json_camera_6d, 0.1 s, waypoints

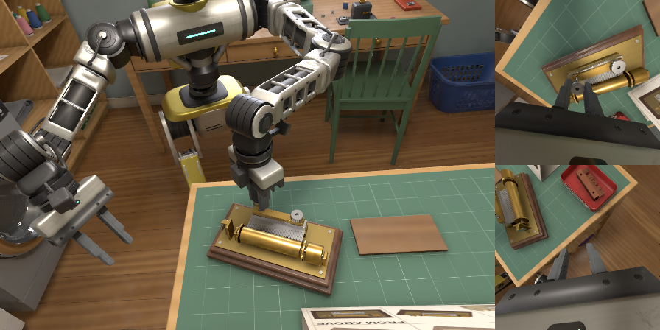R -228 144 534, 52 75 41, -48 65 -59, 35. L 24 70 636, 10 71 70, 56 54 -63, 24. Base. Camera 1413, -10 -71 -70
{"right": {"position": [-0.228, 0.144, 0.534], "rotation": [0.709, -0.113, -0.696, -0.478, 0.649, -0.592], "gripper": 0.035}, "left": {"position": [0.024, 0.070, 0.636], "rotation": [0.822, -0.453, 0.345, 0.561, 0.541, -0.627], "gripper": 0.024}, "base": [0.000, 0.000, 0.000]}

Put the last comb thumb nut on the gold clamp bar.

{"right": {"position": [-0.227, 0.144, 0.533], "rotation": [0.708, -0.117, -0.697, -0.476, 0.650, -0.592], "gripper": 0.035}, "left": {"position": [0.024, 0.072, 0.636], "rotation": [0.824, -0.450, 0.344, 0.558, 0.542, -0.628], "gripper": 0.014}, "base": [0.000, 0.000, 0.000]}
